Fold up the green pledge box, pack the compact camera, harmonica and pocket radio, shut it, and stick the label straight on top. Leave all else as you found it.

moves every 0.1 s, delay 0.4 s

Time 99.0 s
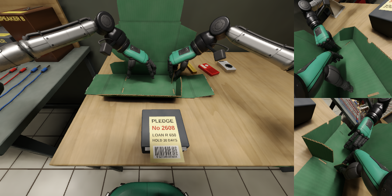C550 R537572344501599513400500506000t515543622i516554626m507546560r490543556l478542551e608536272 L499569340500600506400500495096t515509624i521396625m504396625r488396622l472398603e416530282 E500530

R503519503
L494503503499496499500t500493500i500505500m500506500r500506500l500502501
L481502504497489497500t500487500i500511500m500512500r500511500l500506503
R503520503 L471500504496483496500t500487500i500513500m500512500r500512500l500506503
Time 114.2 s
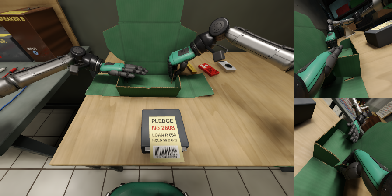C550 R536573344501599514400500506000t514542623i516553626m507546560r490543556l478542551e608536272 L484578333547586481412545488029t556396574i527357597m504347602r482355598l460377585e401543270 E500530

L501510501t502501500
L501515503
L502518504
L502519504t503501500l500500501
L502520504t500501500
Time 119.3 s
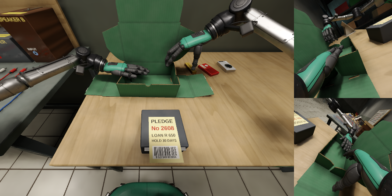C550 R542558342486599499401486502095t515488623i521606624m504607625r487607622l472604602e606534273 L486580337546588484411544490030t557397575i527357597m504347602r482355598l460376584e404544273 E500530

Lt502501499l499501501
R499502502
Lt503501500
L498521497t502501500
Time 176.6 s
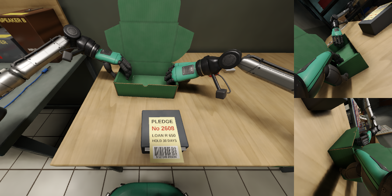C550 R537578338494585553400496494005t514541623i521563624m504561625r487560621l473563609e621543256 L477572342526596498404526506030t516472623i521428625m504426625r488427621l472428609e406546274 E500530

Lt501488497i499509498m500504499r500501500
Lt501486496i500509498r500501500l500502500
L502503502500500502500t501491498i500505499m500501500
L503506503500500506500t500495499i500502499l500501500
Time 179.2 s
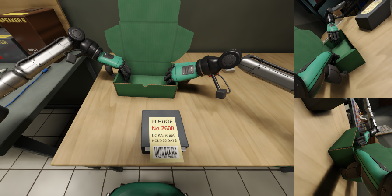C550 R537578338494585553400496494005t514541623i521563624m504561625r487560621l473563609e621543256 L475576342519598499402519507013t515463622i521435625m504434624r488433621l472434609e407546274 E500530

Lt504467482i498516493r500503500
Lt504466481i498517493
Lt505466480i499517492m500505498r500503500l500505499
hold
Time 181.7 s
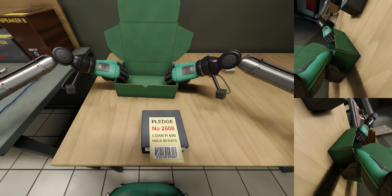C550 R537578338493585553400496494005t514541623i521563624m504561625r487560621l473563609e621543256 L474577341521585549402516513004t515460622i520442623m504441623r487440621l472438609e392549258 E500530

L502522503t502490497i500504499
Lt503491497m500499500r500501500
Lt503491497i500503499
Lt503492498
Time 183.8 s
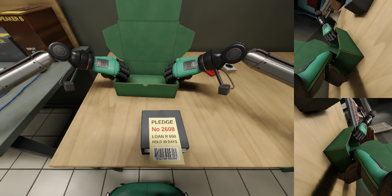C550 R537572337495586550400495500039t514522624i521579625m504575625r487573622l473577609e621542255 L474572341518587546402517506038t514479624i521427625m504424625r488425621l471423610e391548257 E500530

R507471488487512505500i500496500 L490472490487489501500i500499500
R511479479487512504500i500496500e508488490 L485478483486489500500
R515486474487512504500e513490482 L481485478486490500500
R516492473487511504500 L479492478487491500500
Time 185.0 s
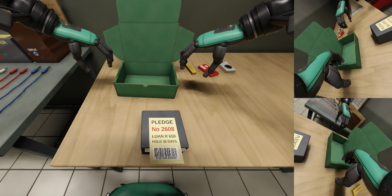C550 R546548320493599508412490547062t515508624i521586625m504585625r487586622l472588609e625532250 L462548327508600506407509464062t515492625i521415625m504415625r488414621l473412610e389535257 E500530

R501500498 L500500498
R502500497
L500500498
hold
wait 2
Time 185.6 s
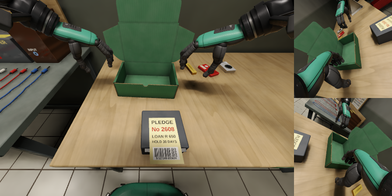C550 R546548320493599508412490547062t515508624i521586625m504585625r487586622l472588609e625532249 L462548327508600506407509464062t515492625i521415625m504415625r488414621l473412610e389535257 E500530

B500497506
B501492519
B502486534
B502480547
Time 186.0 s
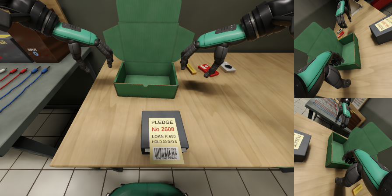C550 R546548319493599508412490547062t515508624i521586625m504585625r487586622l472588609e625532249 L462548326508600506407509464062t515492625i521415625m504415625r488414621l473412610e388535256 E500530

B503475559
B504471568
B505470572
B504469573
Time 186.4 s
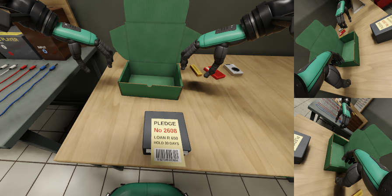C550 R546548319493599508412490547062t515508624i521586625m504585625r487586622l472588609e625532247 L462548326508600506407509464062t515492625i521415625m504415625r488414621l473412610e389535258 E500530

B504471571
B504473565
B503477554
B502482541
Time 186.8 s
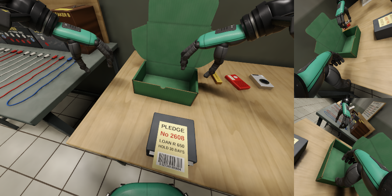C550 R546548319493599508412490547062t515508624i521586625m504585625r487586622l472588609e625532246 L462548326508600506407509464062t515492625i521415625m504415625r488414621l473412610e388535259 E500530

B501489526
hold
hold
hold
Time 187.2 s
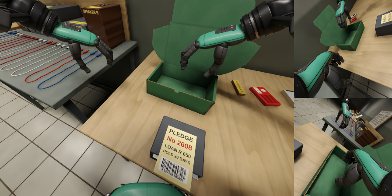C550 R546548319493599508412490547062t515508624i521586625m504585625r487586622l472588609e625532247 L462548326508600506407509464062t515492625i521415625m504415625r488414621l473412610e388535258 E500530

hold
hold
R511500494500508500500t500497500i500502500m500503500r500503500l500503500
R521500488499516500500t500493500i500507500m500508500r500508500l500507498
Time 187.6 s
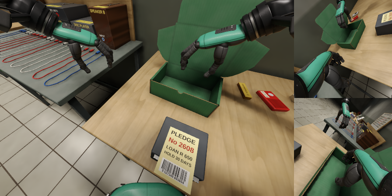C550 R546548319493599508412490547062t515508624i521586625m504585625r487586622l472588609e625532249 L462548326508600506407509464062t515492625i521415625m504415625r488414621l473412610e389535256 E500530

R526499486499519501500t500493500
R526500486499519501500
R526501486499519500500
R526501487499519500500
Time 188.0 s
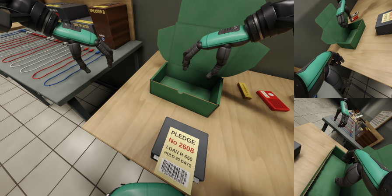C550 R549548318494599508416491553065t515506624i521587625m504587625r487587622l472590609e626531247 L462548326508600506407509464062t515492625i521415625m504415625r488414621l473412610e388534256 E500530

R525500487499519501500
R525500486499519501500
R526500486499519500500
R526500486499519500500
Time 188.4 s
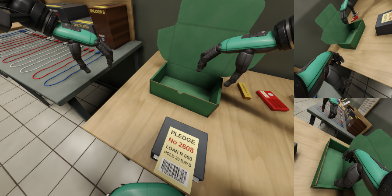C550 R560548312495599509434490575077t515501624i521593625m504593625r487593622l472595607e631530232 L462548326508600506407509464062t515492625i521415625m504415625r488414621l473412610e388535256 E500530

R526501486499519500500
R526501487499519500500
R526500487499519500500
R525500487498519501500e497500478
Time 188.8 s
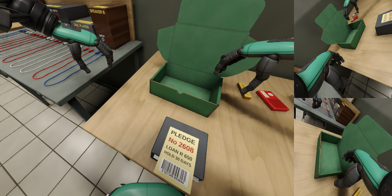C550 R571549307496599509458490590077t515500624i521593625m504593625r487593622l472595607e633528218 L462548326508600506407509464062t515492625i521415625m504415625r488414621l473412610e388535256 E500530

R525500486498519501500
R526500487499519500500
R526501487499519500500
R525501487499519500500
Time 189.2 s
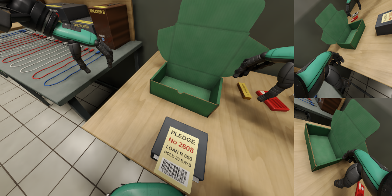C550 R582549301498600509486491599077t515500624i521593625m504593625r487593622l472595607e633526205 L462548326508600506407509464062t515492625i521415625m504415625r488414621l473412610e388535256 E500530

R525500486499519500500
R526500487499519500500
R526500487499519501500e495500487
R526501488499519501500
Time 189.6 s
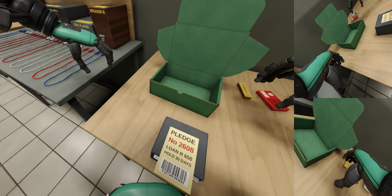C550 R593549295499600508514492599077t515500624i521593625m504593625r487593622l472595607e631526196 L462548326508600506407509464062t515492625i521415625m504415625r488414621l473412610e388535256 E500530

R527501490499519500500
R528502493498519500500
R528501497499519500500
R528502501499519500500
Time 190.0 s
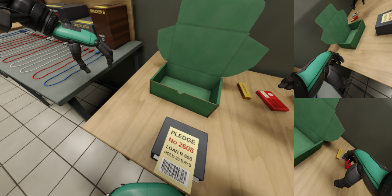C550 R604550290500600508541493591077t515500624i521593625m504593625r487593622l472595607e628525188 L462548326508600506407509464062t515492625i521415625m504415625r488414621l473412610e388535256 E500530

R528502505499519500500
R528503508499519501500
R527503510499519501500
R527503511499519500500e508504524
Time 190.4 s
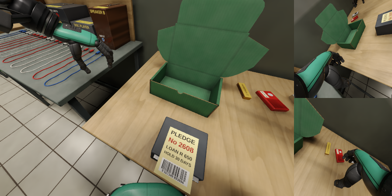C550 R616550287501600506565495576077t515500624i521593625m504593625r487593622l472595607e627523186 L462549327508600506407509464062t515492625i521415625m504415625r488414621l473412610e388535256 E500530

R526503512499519500500
R526504512499519500500
R526503512499520500500
R526503511499520500500
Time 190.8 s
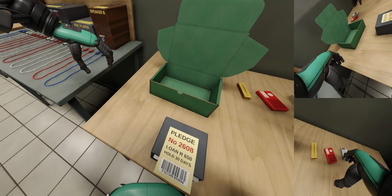C550 R628552291501600505584497555077t515500624i521593625m504593625r487593622l472595607e629522193 L462549327508600506407509464062t515492625i521415625m504415625r488414621l473412610e388535256 E500530

R527503511499519500500
R527504511499519500500
R526504512500519500500
R526504512500519500500
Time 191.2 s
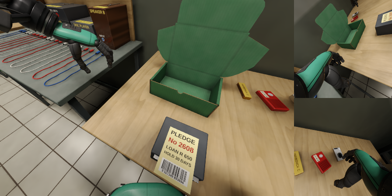C550 R639553296501600503596498529077t515500624i521593625m504593625r487593622l472595607e632524204 L462548326508600506407509464062t515492625i521415625m504415625r488414621l473412610e388535256 E500530

R527503511499519500500
R527503511499519500500
R526505511499519500500
R524508511500518500500e496504528
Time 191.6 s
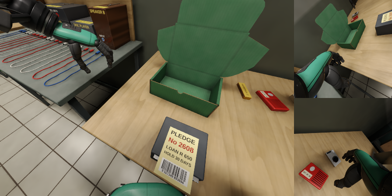C550 R650554301501600502600499501077t515500624i521593625m504593625r487593622l472595607e633527215 L462548326508600506407509464062t515492625i521415625m504415625r488414621l473412610e388535256 E500530

R522514509500513500500e496501519
R519520507500508500500
R512525504
R504523501
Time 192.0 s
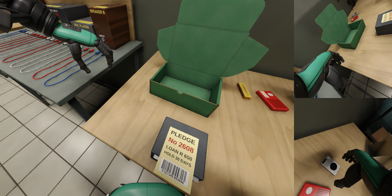C550 R661556305500600500596500473077t515500624i521593625m504593625r487593622l472595607e632531228 L462548326508600506407509464062t515492625i521415625m504415625r488414621l473412610e388535256 E500530

R500514499
hold
hold
hold
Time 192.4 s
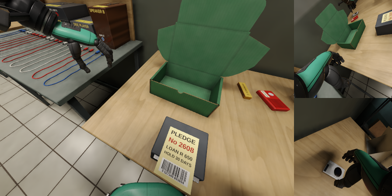C550 R668565308499600499593500463077t515500624i521593625m504593625r487593622l472595607e631532234 L462548326508600506407509464062t515492625i521415625m504415625r488414621l473412610e388534256 E500530

hold
hold
R500499501
R500498501
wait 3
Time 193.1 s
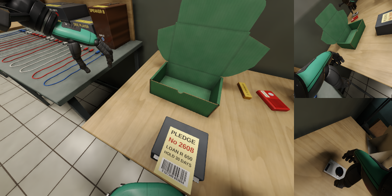C550 R668567308500600500593500463077t515500624i521593625m504593625r487593622l472595607e631532233 L462548326508600506407509464062t515492625i521415625m504415625r488414621l473412610e388535256 E500530

R500514499
R500528499
R500529499
R500521499
R500511499
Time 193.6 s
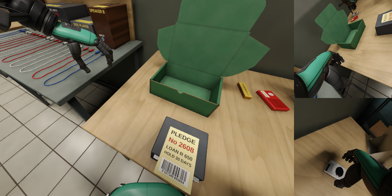C550 R668567308500600500593500463077t515500624i521593625m504593625r487593622l472595607e631532234 L462548326508600506407509464062t515492625i521415625m504415625r488414621l473412610e388535256 E500530

hold
hold
Rt500504500i500496500m500497500r500498500l500498501
Rt500507500i500493500m500495500r500495500l500496502
